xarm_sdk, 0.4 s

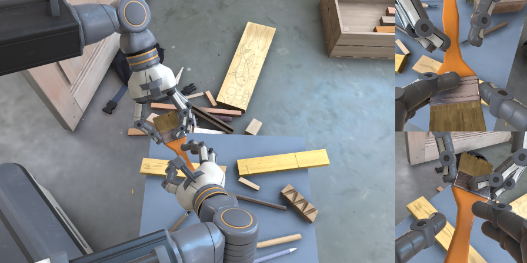R 561 -142 394, 24 77 -60, 95 -7 30, 30, tips 0 -24 146, 12 18 146, -12 28 147. L 580 -81 390, -21 -64 -74, -91 41 -10, 31, tips 0 25 144, 12 -9 142, -12 -36 147. Camera 410 -352 1015, 31 33 -89, 74 -68 0
right.set_servo_cartesian([561.0, -142.2, 393.9, 153.4, -48.2, 106.2])
right.set_gripper_position(200)
right.move_thumb(0.0, -23.5, 145.5)
right.move_index(11.5, 18.4, 145.6)
right.move_middle(-11.5, 28.0, 146.8)
left.set_servo_cartesian([580.1, -80.9, 390.2, -172.3, -41.7, -119.6])
left.set_gripper_position(206)
left.move_thumb(0.0, 25.0, 144.5)
left.move_index(11.5, -9.2, 141.5)
left.move_middle(-11.5, -36.0, 147.2)

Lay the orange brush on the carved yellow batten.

right.set_servo_cartesian([558.8, -147.9, 408.8, 153.4, -48.2, 106.2])
right.set_gripper_position(220)
right.move_thumb(0.0, -25.3, 145.8)
right.move_index(11.5, 24.4, 146.6)
right.move_middle(-11.5, 24.8, 146.8)
left.set_servo_cartesian([579.1, -81.7, 389.9, -172.3, -41.7, -119.6])
left.set_gripper_position(115)
left.move_thumb(0.0, 10.0, 139.5)
left.move_index(11.5, -12.8, 143.0)
left.move_middle(-11.5, -7.6, 140.1)
